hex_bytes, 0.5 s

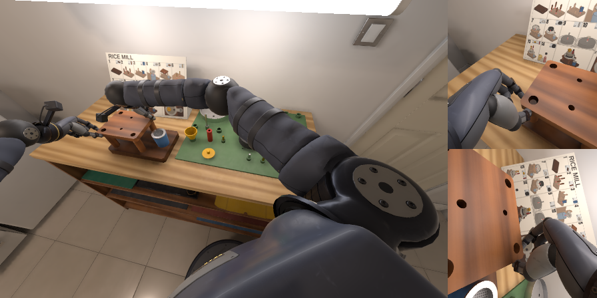R -323 425 528, 29 92 26, -59 -4 80, 13, tips 15 27 123, 15 64 125, 6 45 62, -10 43 56, -22 41 51. L -503 428 423, 39 85 35, 61 4 -79, 10, tips 15 -30 123, 15 -66 124, 6 -45 63, -10 -43 56, -22 -42 51. Base. Head -34 52. Camera 553, 0 78 62, 100 0 0

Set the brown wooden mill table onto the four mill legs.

8347FE87E800800800FFF8008008008008008008008008008008008008008008007B080787C800800800FFF800800800800800800800800800800800800800800800800800800800800
